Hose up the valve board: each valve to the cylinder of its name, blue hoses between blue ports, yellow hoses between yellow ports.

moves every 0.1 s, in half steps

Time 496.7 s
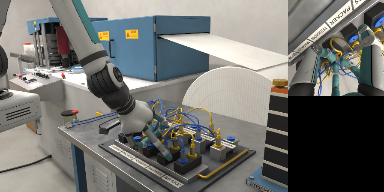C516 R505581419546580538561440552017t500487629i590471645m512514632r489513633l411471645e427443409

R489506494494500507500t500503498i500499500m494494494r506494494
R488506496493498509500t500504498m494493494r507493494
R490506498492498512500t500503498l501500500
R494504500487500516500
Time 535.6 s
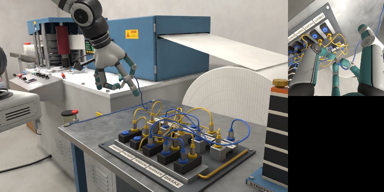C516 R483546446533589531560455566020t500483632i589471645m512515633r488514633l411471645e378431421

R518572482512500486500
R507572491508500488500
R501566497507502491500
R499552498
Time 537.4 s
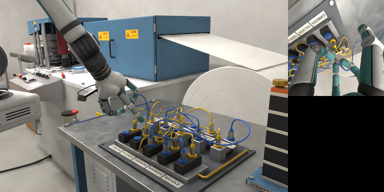C516 R484564445540584537556445562020t500483632i589471645m512515633r489515633l411471645e397431421

hold
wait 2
R502518499
R504540498497500499500
R504554498
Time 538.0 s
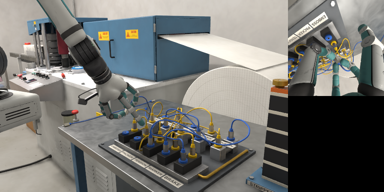C516 R485568445540584537556445562020t500483632i589471645m512515633r489515633l411471645e402432422

R500558500
R498550501
R496536502
R496522500t500503498r507497496
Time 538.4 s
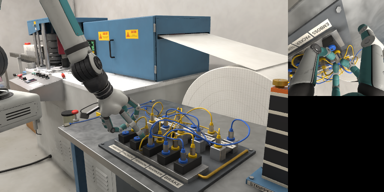C516 R485579445540584537556446563020t500483632i589471645m512515633r489515633l411471645e414436422

R497514499
R497508499
R497506497
R497504497
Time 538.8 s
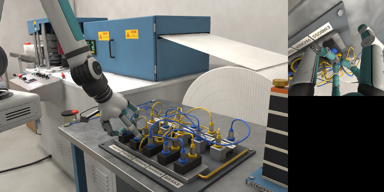C516 R484582445541584537556446563020t500483632i589471645m512516633r489515633l411471645e417437422

R496504495
R496504495m492497495
R494504496
R493504494
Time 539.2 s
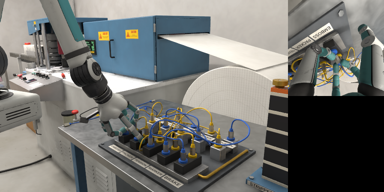C516 R484582444541584537556445563021t500485631i589471645m511517633r488516634l411471645e417437421

R493504494r508496495
R493502494
R491502495t500502499m497493496r505493495
R491502495499500503500
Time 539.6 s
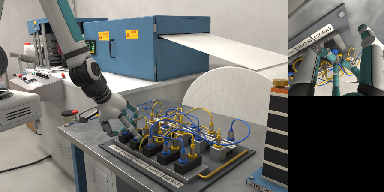C516 R484582444541583537555445563021t500486630i589471645m511518633r488517634l411471645e417437421

R493502494t500501499
R494502496m496493496
hold
hold
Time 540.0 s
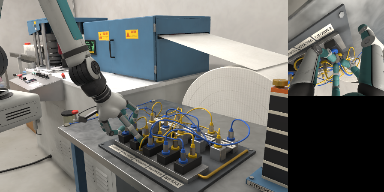C516 R484581443541584537556446563019t500487629i589471645m512516633r488515633l411471645e416436421

R500500500500500500500
hold
hold
hold
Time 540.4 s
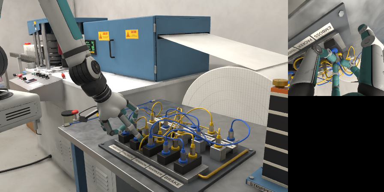C516 R484581444541584537556445563016t500487629i589471645m512515632r489513632l411471645e415436421

hold
hold
R497502497
hold
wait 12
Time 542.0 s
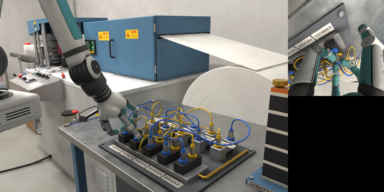C516 R484581443541584537556445563016t500487629i589471645m512515632r489513632l411471645e415436421

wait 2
R492506497499500503500
R490508496498500505500t500502499i501499500m494494496r506495496l499500500
R490508496494498507500t500503498m494493495r506493495
R490506496489498511500t500503498i500500501m494492494r507492494
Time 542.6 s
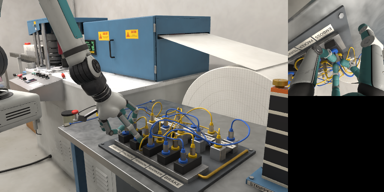C516 R483581443539585536557448564016t500489628i590471644m512515632r488514632l410471645e415436421

R492504497486500514500l501500500
R496504500486500512500
R500504500486500512500t500498501i500500499m496498499r504497498l500500499
R501502502488500514500t500497502i503499498m498501501r502500501l496498498
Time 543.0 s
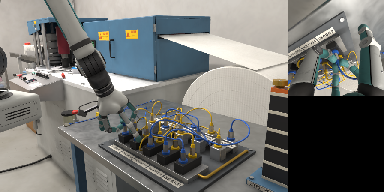C516 R482581443531591527561459568010t500489628i590471645m510510629r491510629l411471645e412435423

R503500503490500513500t500497502i508497495m499503502r500502503l491497496
R503500503490500513500t500497502i510497494m499502502r501502502l490497495
R503498503487498516500i509497495l491497495
R500496500485498517500i507498496l494498496
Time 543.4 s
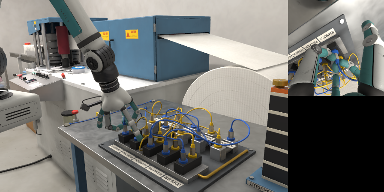C516 R482580443521596520564472572013t500486630i598468640m510512631r491511630l402468640e413435425

R500496500484500518500t500500501r501500501l495498497
R501496497482500520500i502499498l497499498
R501496497482500520500t500501500i501500499m498499499r501499500l499500499
R501498497484500518500t500502499i499500500m498498499r501498499l499500499
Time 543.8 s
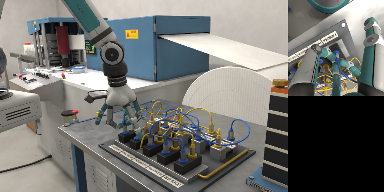C516 R482580442506600507566491574013t500486631i602467637m509512631r492511631l398467638e417437427

R500498500488500512500t500503499i498501501r502498499l501500500
R500498500493500505500t500503499i497501502m498497499r502498499l503501502
Rt500503499i497501502m498497499r502497499l504501503
Rt500503498i497501502m497497498l504502503
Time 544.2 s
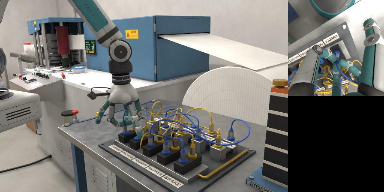C516 R482579442501600501567499575008t500489630i600468639m508510631r493510630l400467639e419438429

Ri496501503m497497498r502497498l505502503
Ri495501503
Ri495502503l504501502
Ri494502503l505501503
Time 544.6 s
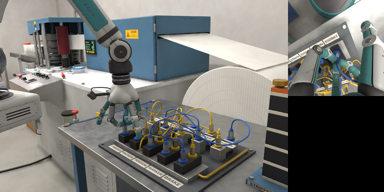C516 R482579442501600501567499575007t500489630i595469642m508510631r493509630l405469642e419438429

R499500498t500506496i498501501m496495496r504495496l503501501
R502500499499500503500i501499499l499500499
R502502499497500503500t500507496i504499498m495494496r505494496l496499498
R500504500t500507495i505498498m495493495r505494495l495498497
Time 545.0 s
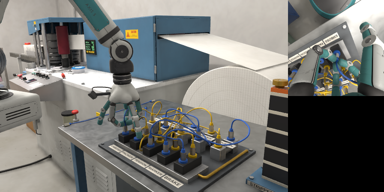C516 R482579442500600500566500575007t500489630i594469642m508510631r493509631l406469642e419438429

R497508499i504499498m494493494r505493494l496499498
R497514497t500508494i503499498l497499498
R497520497t500509494m494492494r506493494
R496524500t500510492i502499499l498499499
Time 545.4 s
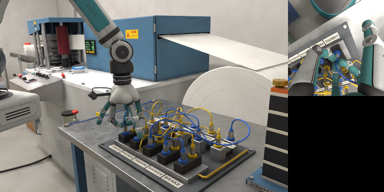C516 R483580442500600500566500575007t500488630i598468640m508509629r492508629l402468640e420438429

R496526500m493493494r507493494
R495524498
R494524496
Rt500511492i499501500m492491493r508491493l501501500
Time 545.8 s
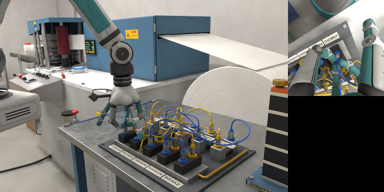C516 R483581443501600500566500575008t500489629i600467640m509510629r492509629l400467640e421439429

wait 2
Rt500512491i499500501m491490492r509490492l501500501
R494518496
R497506497
R497500497500500500500t500513490i498501501m490489491r509489491l502501501
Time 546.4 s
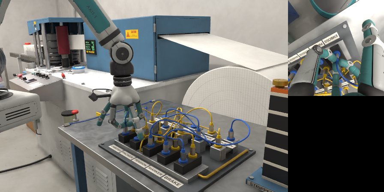C516 R483581443500600500566500575008t500489630i598468641m509510630r492509630l402468640e421439429

R497498497
R497498497t500511492i500500499m492491493r508491493l501500500
Rt500497503i507497495m500502503r499503503l493498496
Rt500478510i512496492m511517510r488518510l489496492
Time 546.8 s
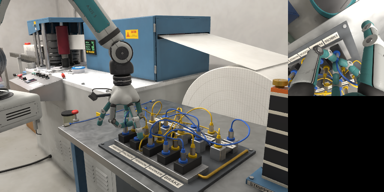C516 R483580443501600500566500575007t500490631i598468640m509510631r492509631l402468640e420438429

Rt500470512i512496492m515523512r483524512l488496491
Rt500472510i509497493m518527512r481527512l490497491
R500500500t500486504i506498494m511516506r489515505l493498494
R500498500i504499496m504505501r496505501
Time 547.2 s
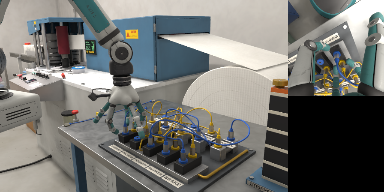C516 R482581442500600500566500575066t500460643i610464632m524534644r476534644l389464630e420438429

Rr500500499
Rm499498499
Rr501499500
hold
R500498500
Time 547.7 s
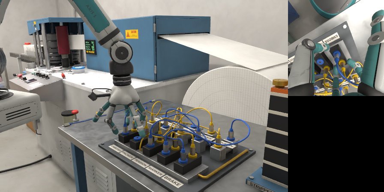C516 R482581442500600500566500575066t500459643i612464629m524533643r476533643l387463629e420438429

R498496501
R496494502
R494492500
R492490501
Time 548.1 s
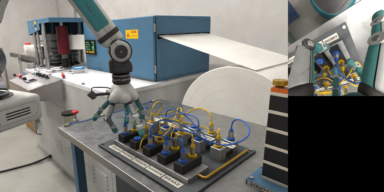C516 R482579443501600500566500575066t500459643i612464629m524533643r476533643l387463629e419438429

R490484502
R490478502
R491476504501500502500
R491480504
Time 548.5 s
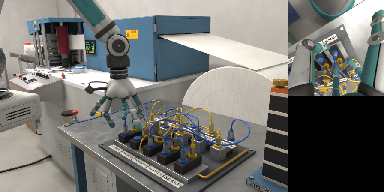C516 R480575444500600500567500575066t500459643i612464629m524533643r476533643l387463629e415436429

R492480501
R492476501
R494470502
R498464501
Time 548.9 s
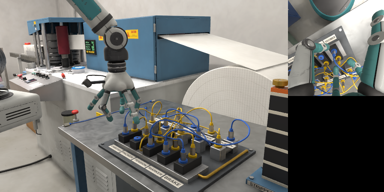C516 R479569444500600500566500575066t500459643i612464629m524533643r476533643l387463629e410434428

R500458500
R499452498
R499446498
R500444500
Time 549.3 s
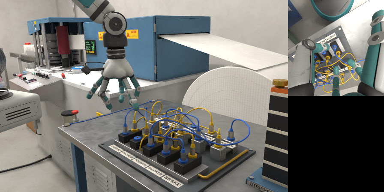C516 R479558444500600500567500575066t500459643i612464629m524533643r476533643l387463629e402432426

R500446500
R500450500
R499458498
R500470500
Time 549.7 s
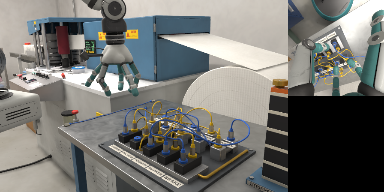C516 R479548444500600500566500575066t500459643i612464629m524533643r476533643l387463629e395431424

R500482500
R500492500
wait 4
R499500498
hold
R501500497
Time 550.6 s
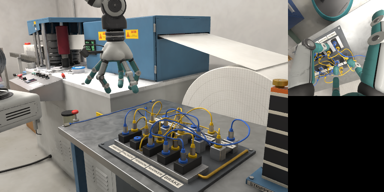C516 R479546444500600500566500575066t500459643i612464629m524533643r476533643l387463629e394431424

hold
hold
hold
R506502530498510501500t500503496m498497496r502498496
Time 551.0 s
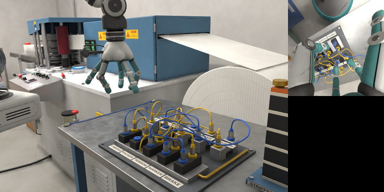C516 R479546445500600500567500574066t500459643i612464629m524533643r476533643l387463629e394431424

R514504564496524502500t500506492m496494492r504495492
R521506593497538503500t500509490m494492490r506492490
R524506609498550505500t500509494m498498498r502497498
R527506617498562505500t500507498i498500502m497496499r503495499l503501502
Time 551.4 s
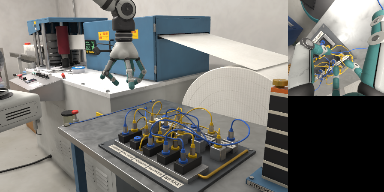C516 R483548466496600497587505548048t500469634i612464629m519527635r481527636l387463629e404433430

R527506617498570505500t500496504i501500500m500500499r500500499l500500501
R525506613499572507500t500497500m498498496r501498496
R524506609500574506500t500499498m499499497r501499497
R524506605503576507500t500503497m498498499r502498499
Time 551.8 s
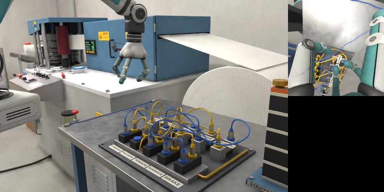C516 R489550492490600499599510494046t500468634i613463629m518525633r482525633l387464629e417440442

R523504601503576507500t500504498m499498500
R522504599505574507500t500505497i499500501m497495497r504495497l501500501
R522504599507574506500t500513491i496501503m492488492r508488491l505502505
R523506601507576506500t500499500i499500500m500500501r499500500l499500500
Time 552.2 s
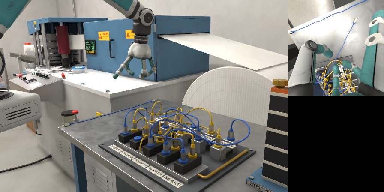C516 R494551515487599509579516441028t500477628i611464631m513518629r487517628l389464631e426447452

R523508603507576506500t500497502i501500499r497503502
R525514607508574503500l498499498
R525522607510572502500t500498502m502503501
R522544599509568501500
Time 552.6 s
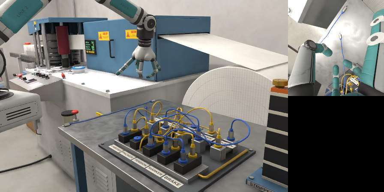C516 R499556539491598520535521409040t500471632i613464629m516522633r483522632l388464630e432457463

R517568582509562501500
R510590546508550499500
R505602511506538498500
R500594496504522498500
